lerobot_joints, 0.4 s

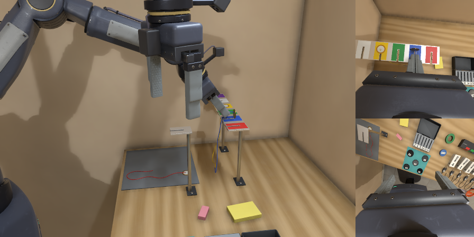R joints -37 16 -16 85 -15 88 23, 423 -142 1172, 0 0 -100, 0 -100 0, 110. L joints -14 47 -1 71 -17 31 -5, 691 56 1022, 54 -26 -80, -42 -91 0, 0. Torso joints 534. Base. Camera 210 -537 1331, 45 80 -39, 86 -50 -4
{"right_j1.pos": -36.6, "right_j2.pos": 15.5, "right_j3.pos": -15.7, "right_j4.pos": 84.9, "right_j5.pos": -14.5, "right_j6.pos": 87.6, "right_j7.pos": 22.7, "right_grip.pos": 100, "left_j1.pos": -14.0, "left_j2.pos": 47.3, "left_j3.pos": -0.6, "left_j4.pos": 71.3, "left_j5.pos": -17.4, "left_j6.pos": 30.7, "left_j7.pos": -4.8, "left_grip.pos": 0, "t1.pos": 534.0, "forward.pos": 0.0, "left.pos": 0.0, "turn_left.pos": 0.0}

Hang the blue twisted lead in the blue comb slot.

{"right_j1.pos": -36.6, "right_j2.pos": 15.6, "right_j3.pos": -15.7, "right_j4.pos": 84.9, "right_j5.pos": -14.5, "right_j6.pos": 87.6, "right_j7.pos": 22.7, "right_grip.pos": 100, "left_j1.pos": -13.9, "left_j2.pos": 47.6, "left_j3.pos": -0.8, "left_j4.pos": 72.0, "left_j5.pos": -17.5, "left_j6.pos": 29.7, "left_j7.pos": -4.6, "left_grip.pos": 2, "t1.pos": 534.0, "forward.pos": -0.1, "left.pos": 0.3, "turn_left.pos": 0.0}
